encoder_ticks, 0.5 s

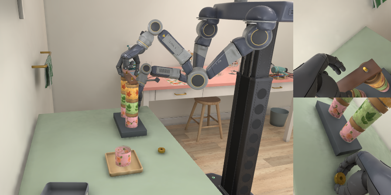R joints 14 14 -6 84 29 -74 -50, 497 -186 816, -2 0 -100, 77 64 -1, 25, tips 13 26 125, 24 65 126, 7 67 125, -10 43 56, -22 42 51. L joints -28 52 2 80 -16 -98 18, 581 -4 1073, 0 0 -100, -100 2 0, 48, tips 15 -16 125, 24 -79 126, 6 -79 125, -10 -41 66, -21 -39 59. Torso joints 643. Base. Camera 838 1118 1344, -28 -91 -32, -96 28 3
2212,2203,1984,3003,2379,1208,1474,25,13,26,125,24,65,126,7,67,125,-10,43,56,-22,42,51,1732,2642,2065,2962,1865,934,2252,48,15,-16,125,24,-79,126,6,-79,125,-10,-41,66,-21,-39,59,643,0,0,2048

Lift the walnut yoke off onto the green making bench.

2234,2203,2002,3104,2369,1130,1522,41,14,18,125,24,74,126,7,73,125,-10,41,60,-21,39,55,1732,2617,2066,2965,1867,956,2258,23,15,-28,124,24,-66,125,6,-66,125,-10,-40,66,-21,-39,60,643,0,0,2048
